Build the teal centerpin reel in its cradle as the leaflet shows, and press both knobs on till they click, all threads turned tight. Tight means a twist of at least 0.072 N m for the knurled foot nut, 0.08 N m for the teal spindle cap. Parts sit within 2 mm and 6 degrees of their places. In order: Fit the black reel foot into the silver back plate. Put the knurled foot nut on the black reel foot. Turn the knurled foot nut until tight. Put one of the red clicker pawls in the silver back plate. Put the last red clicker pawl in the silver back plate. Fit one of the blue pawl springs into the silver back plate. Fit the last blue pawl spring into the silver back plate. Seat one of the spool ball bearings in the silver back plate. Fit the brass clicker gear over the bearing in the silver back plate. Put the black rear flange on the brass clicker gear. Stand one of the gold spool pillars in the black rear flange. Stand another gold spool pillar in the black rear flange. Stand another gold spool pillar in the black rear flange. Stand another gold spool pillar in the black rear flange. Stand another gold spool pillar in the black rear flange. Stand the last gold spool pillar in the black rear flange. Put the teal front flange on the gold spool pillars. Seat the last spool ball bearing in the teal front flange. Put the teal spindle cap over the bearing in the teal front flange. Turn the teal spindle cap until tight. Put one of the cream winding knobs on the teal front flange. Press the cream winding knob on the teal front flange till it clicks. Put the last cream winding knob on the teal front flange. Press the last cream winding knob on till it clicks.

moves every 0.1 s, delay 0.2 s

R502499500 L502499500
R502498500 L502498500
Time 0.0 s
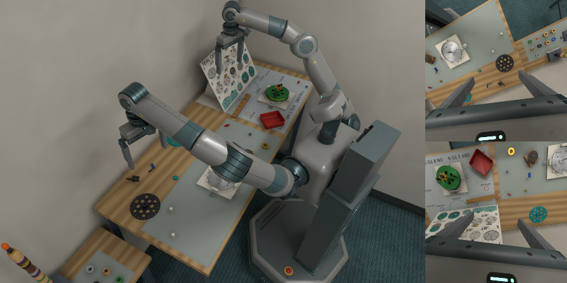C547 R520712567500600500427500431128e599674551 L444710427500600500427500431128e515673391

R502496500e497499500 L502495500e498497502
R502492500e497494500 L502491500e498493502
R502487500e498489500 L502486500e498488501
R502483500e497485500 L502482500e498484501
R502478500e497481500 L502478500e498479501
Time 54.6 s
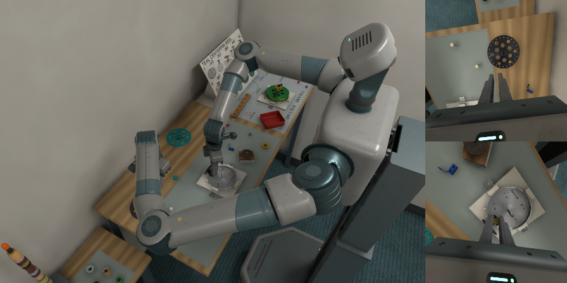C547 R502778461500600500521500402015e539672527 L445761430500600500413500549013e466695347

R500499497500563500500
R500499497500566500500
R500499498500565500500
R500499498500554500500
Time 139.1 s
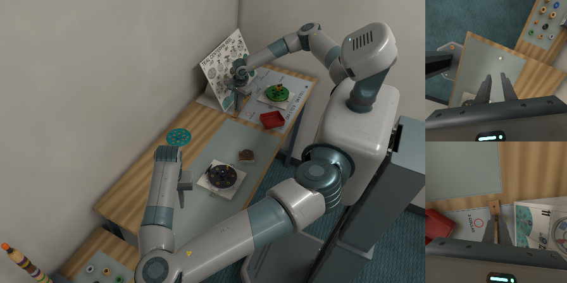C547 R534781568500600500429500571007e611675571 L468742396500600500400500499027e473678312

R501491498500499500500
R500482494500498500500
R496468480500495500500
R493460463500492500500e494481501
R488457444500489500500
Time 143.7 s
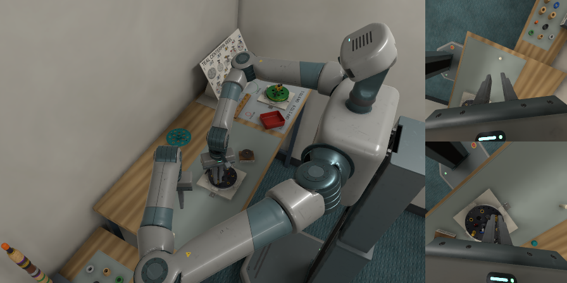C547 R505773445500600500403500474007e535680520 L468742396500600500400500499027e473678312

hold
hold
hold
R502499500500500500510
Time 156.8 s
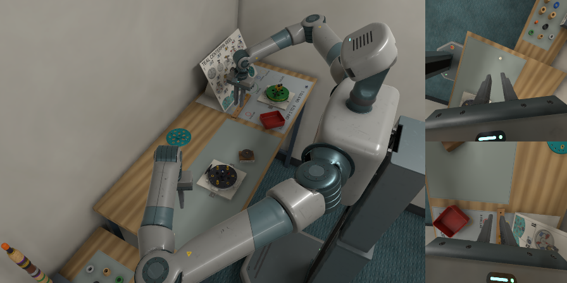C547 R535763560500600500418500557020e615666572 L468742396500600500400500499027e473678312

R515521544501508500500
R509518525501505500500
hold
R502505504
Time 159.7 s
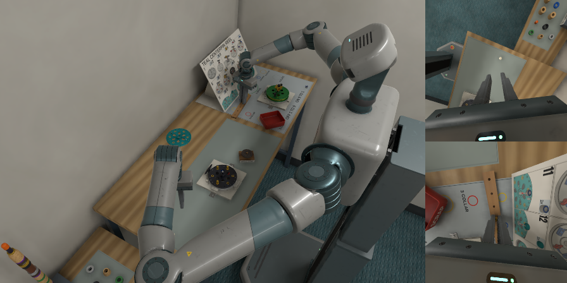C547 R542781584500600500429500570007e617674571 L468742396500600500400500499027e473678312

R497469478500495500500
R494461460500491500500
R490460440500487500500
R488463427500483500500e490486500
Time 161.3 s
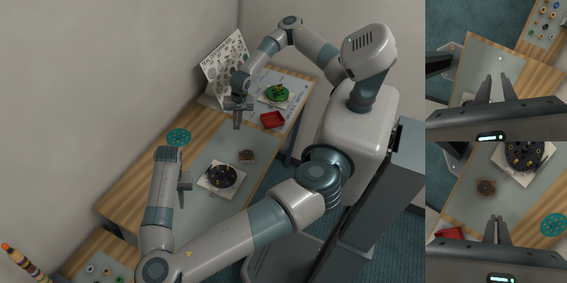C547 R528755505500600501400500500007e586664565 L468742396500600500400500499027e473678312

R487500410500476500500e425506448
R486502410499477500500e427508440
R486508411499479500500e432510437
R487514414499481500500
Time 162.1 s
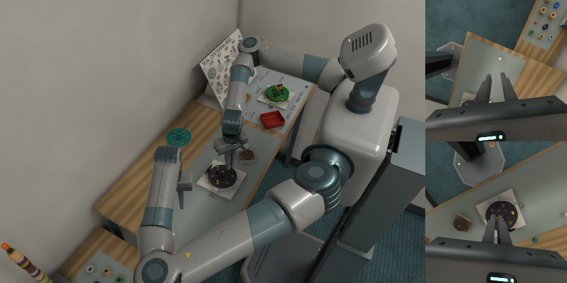C547 R518760451500600501411501454007e542669532 L468742396500600500400500499027e473678312

R500524493
hold
R501505500
hold
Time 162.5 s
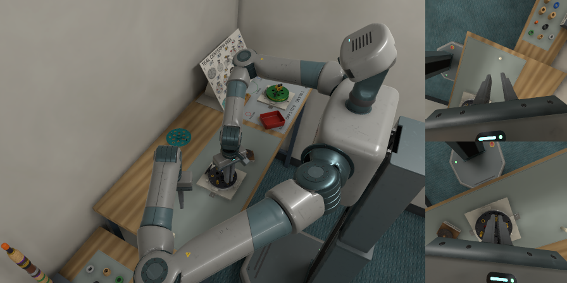C547 R517771444500600500414500449007e537679523 L468742396500600500400500499027e473678312

hold
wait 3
R502499501
R502499502
hold
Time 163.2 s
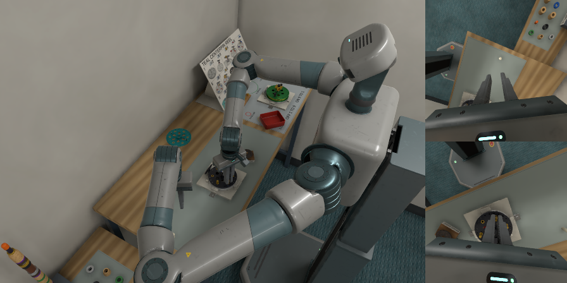C547 R517772444500600500414500449007e537680523 L468742396500600500400500499027e473678312

hold
hold
hold
R501501500
R501504500
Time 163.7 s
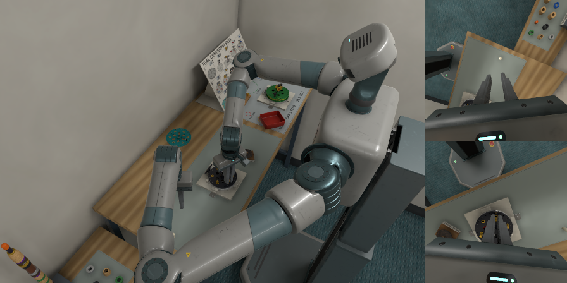C547 R517772445500600500414500449007e537680523 L468742396500600500400500499027e473678312

R501507500
R502508500
R502506500
hold
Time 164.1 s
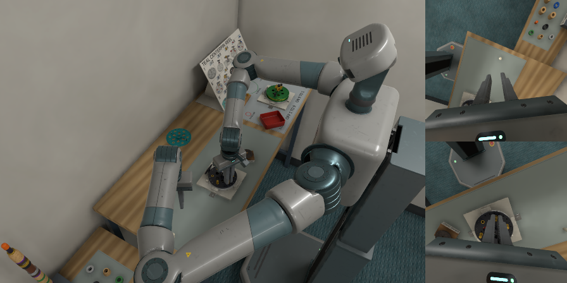C547 R517773445500600500414500449007e537681523 L468742396500600500400500499027e473678312

hold
hold
hold
R501500501500500500510
R501500501500500500507
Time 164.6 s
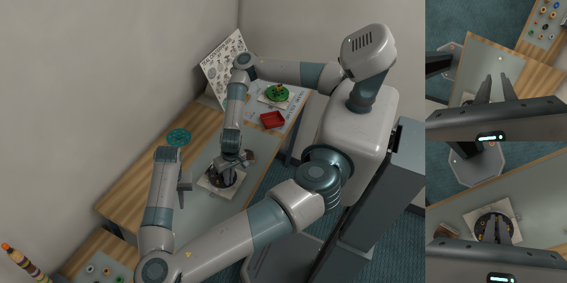C547 R517775445500600500414500449007e537682523 L468742396500600500400500499027e473678312

hold
R501499500
R501494500
R501484500
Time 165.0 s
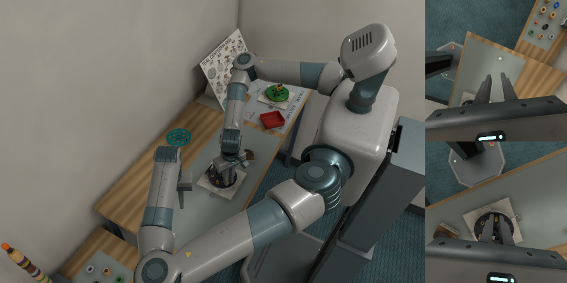C547 R517775445500600500414500449014e538682523 L468742396500600500400500499027e473678312

R502468504
R504452510500502500500
R507448528500505500500
R512457552500509500500e531465545
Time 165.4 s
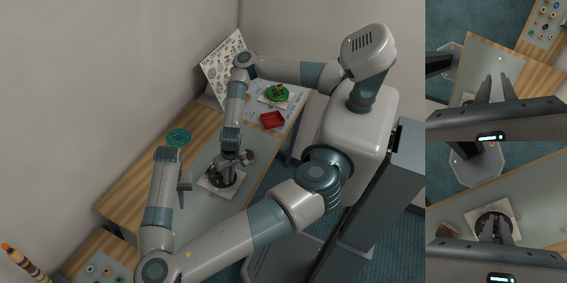C547 R517771445500600500414500449014e537679524 L468742396500600500400500499027e473678312

R516473573500514500506e548472560
R518485586500518500500e561481566
R519493591500521500500
R519497592500523500500
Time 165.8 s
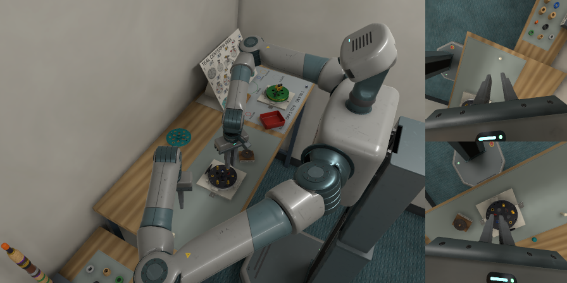C547 R519758457499600500410499456021e545669536 L468742396500600500400500499027e473678312

R520500593501524499500
R520502593501525499500e579495548
R520503593501527500500e578495540
R520505593501528500500e577496534
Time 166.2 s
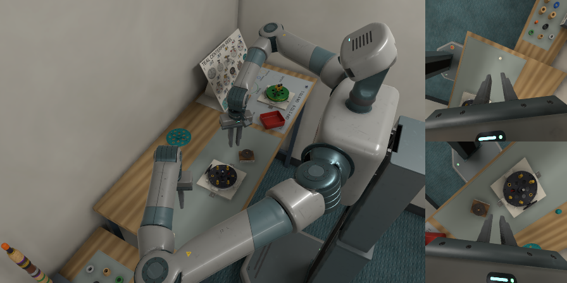C547 R525756486499600499402499479020e568666556 L468742396500600500400500499027e473678312

R520506593501529500500e573498527
R520507593501528500500e569501521
R520507593501528500500e564502516
R519508593500528500500e555502511
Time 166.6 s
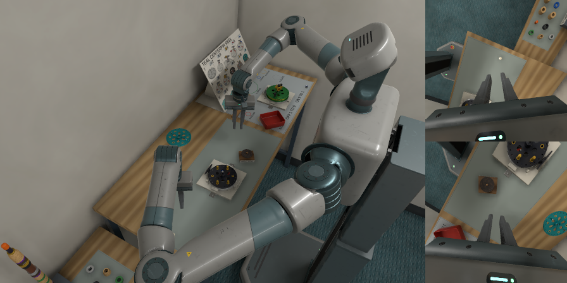C547 R531758515500600500400500508020e593664567 L468742396500600500400500499027e473678311

R519509592500527500500e549501508
R519510592501526500500
R520511592501525500500
R520512592501523500500
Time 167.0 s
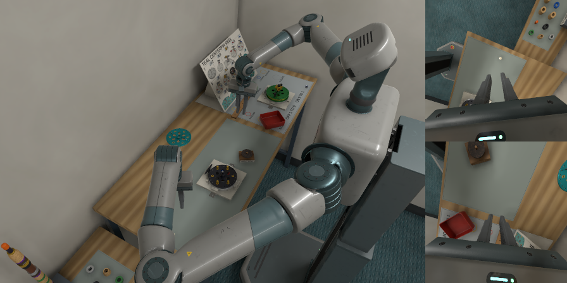C547 R536760544500600499407500537020e612665571 L468742396500600500400500499027e473678312

R519514590501521500500
R518516587501518500500e506507500
R515518572501514500500
R511520551501509500500
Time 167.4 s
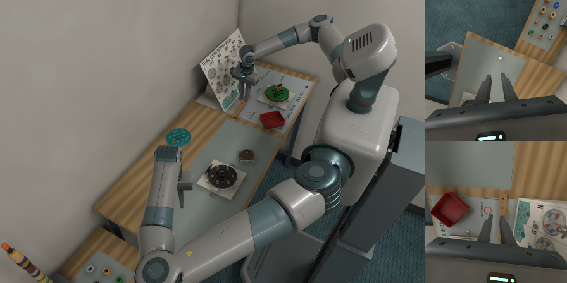C547 R542764572500600499420501560020e622667572 L468742396500600500400500499027e473678312

R506518530
hold
hold
hold
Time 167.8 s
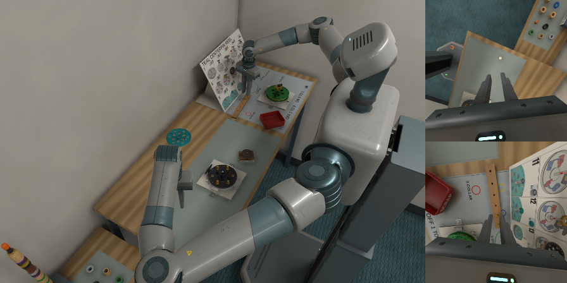C547 R547771591501600499428501569020e622669572 L468742397500600500400500499027e473678312

hold
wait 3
R500499497
hold
hold
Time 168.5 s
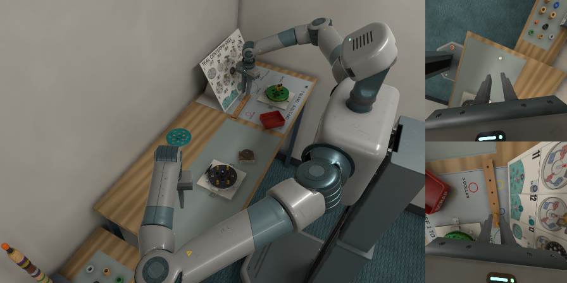C547 R547772593500600500428500570020e622670572 L468742396500600500400500499027e473678312

hold
hold
R501504499500501501500
R501510498
R502515499
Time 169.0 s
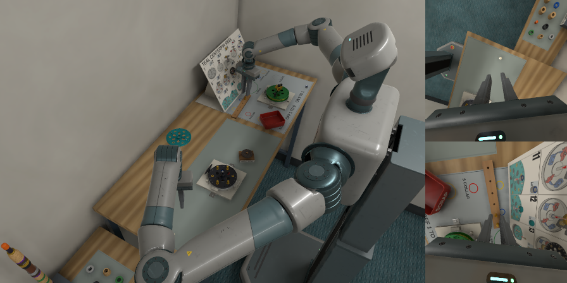C547 R546772592500600500428500570020e622670572 L468742396500600500400500499027e473678312

R501518499
R501518499
R501517499
R500512499
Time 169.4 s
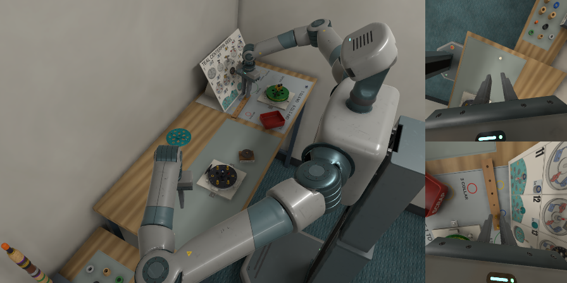C547 R546776592500600500429500570020e621672572 L468742396500600500400500499027e473678312

R500506499501500500480
hold
hold
R501500499500500500500
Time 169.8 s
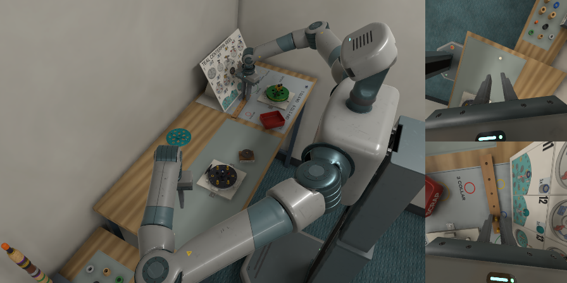C547 R546781592500600500429500570009e620674572 L468742396500600500400500499027e473678312

R501498499
R500491498
R499481493500498500500
R494469478500495500500
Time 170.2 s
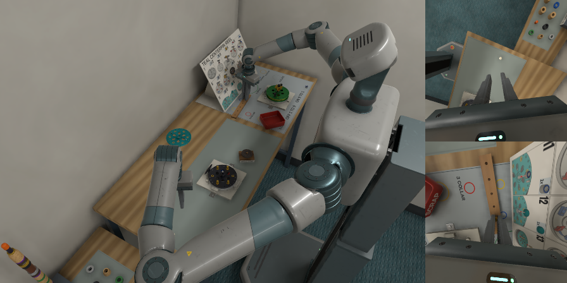C547 R547781592500600500429500570007e620674572 L468742396500600500400500499027e473678312

R488462460500491500500
R481461441500487500500e493482501
R478465428500484500500e484485500
R475471421500481500500e477487499
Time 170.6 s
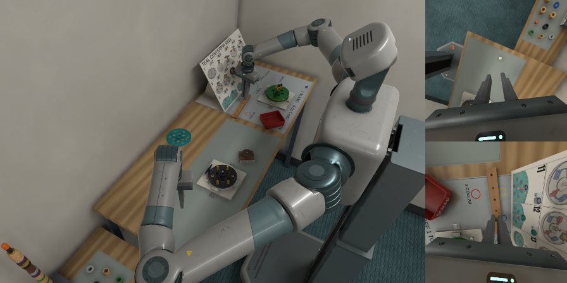C547 R544772585500600501425499566007e622671572 L468742396500600500400500499027e473678312

R474476417499479500500e468491497
R473479416499477500500e462492496
R473482414499476499500
R473485414500475499500
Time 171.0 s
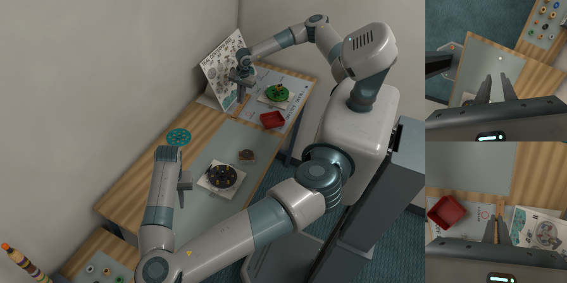C547 R536763561499600501413499549007e617666572 L468742396500600500400500499027e473677312

R473486414500474500500
R473489414499473500500e438497483
R473491413499473500500
R473492413499472500500
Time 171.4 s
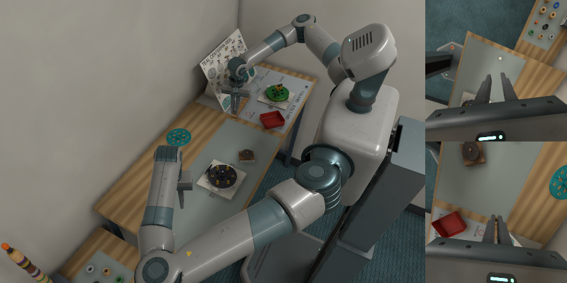C547 R527759535500600501403500524007e602665570 L468742396500600500400500499027e473678312

R473494413500473500500
R473496413500473500500e428503463
R473499413500474500500e427502457
R473501413499476500500
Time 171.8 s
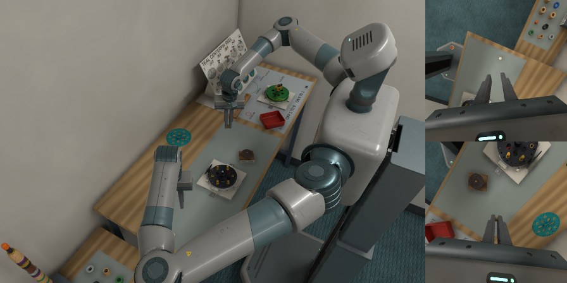C547 R517757508500600501400500495007e581664563 L468742396500600500400500499027e473678312

R473504414499477500500
R473507414499479500500
R474512416499480501500
R477523424500483501500
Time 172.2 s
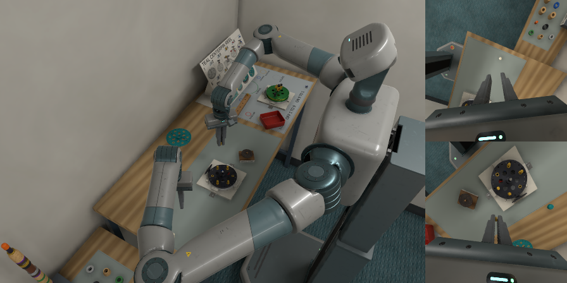C547 R508757481501600501405501469007e559665549 L468742396500600500400500499027e473678312

R481533436500486501500e459526446
R488536457500491501500e473526460
R494533477499495501500e486522476
R498522491e495516489
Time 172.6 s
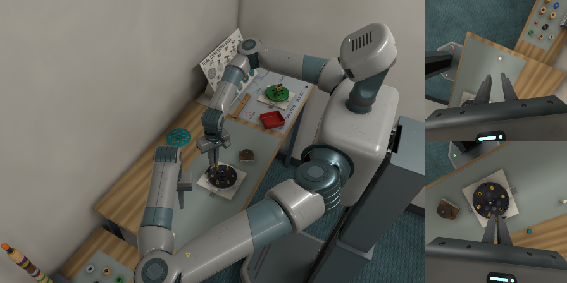C547 R500765458501600501412501452007e541671530 L468742396500600500400500499027e473678312

hold
hold
hold
hold
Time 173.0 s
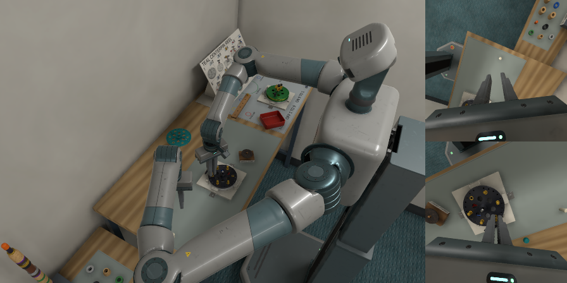C547 R499772454500600500414500450007e538677525 L468742396500600500400500499027e473678312

hold
hold
hold
R502499502
R502499502
